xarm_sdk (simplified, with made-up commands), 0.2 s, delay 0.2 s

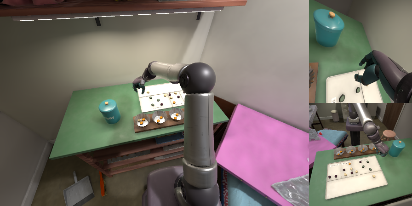R 634 229 137, 0 0 -100, 46 89 0, 18, tips 15 23 124, 15 70 125, 7 43 74, -10 40 66, -22 39 60. Base. Camera 22 150 692, 67 -3 -74, -5 -100 0
arm.set_servo_cartesian([633.7, 228.5, 137.0, -179.9, -0.2, 152.4])
arm.set_gripper_position(162)
arm.move_thumb(14.8, 23.5, 124.2)
arm.move_index(15.2, 70.4, 125.5)
arm.move_middle(6.6, 43.1, 74.5)
arm.move_ring(-10.2, 40.2, 65.8)
arm.move_little(-21.5, 39.0, 59.5)
base.move(0.0, 0.0, 0.0)

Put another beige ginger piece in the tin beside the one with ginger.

arm.set_servo_cartesian([690.2, 217.7, 138.0, -180.0, 0.2, 120.8])
arm.move_thumb(14.6, 23.1, 124.0)
arm.move_index(15.0, 70.9, 124.9)
arm.move_middle(6.6, 43.2, 74.7)
arm.move_ring(-10.3, 40.2, 65.4)
arm.move_little(-21.3, 39.0, 59.1)
base.move(0.1, 0.0, 0.0)
